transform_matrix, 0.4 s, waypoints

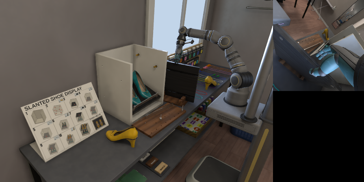R 510 16 322, 2 -14 -99, -15 98 -14, 43, tips 12 11 105, 20 67 105, 6 67 106. Base. Camera -176 1289 773, 58 -68 -45, -75 -66 2
matrix: -0.988 -0.155 0.021 0.510 -0.156 0.978 -0.135 0.016 0.000 -0.137 -0.991 0.322; gripper: 0.043; thumb: 0.012 0.011 0.105; index: 0.020 0.067 0.105; middle: 0.006 0.067 0.106
base: 0.000 0.000 0.000

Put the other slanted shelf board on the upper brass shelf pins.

matrix: -0.989 -0.148 0.021 0.510 -0.149 0.979 -0.136 0.017 -0.001 -0.138 -0.990 0.249; gripper: 0.044; index: 0.020 0.068 0.106
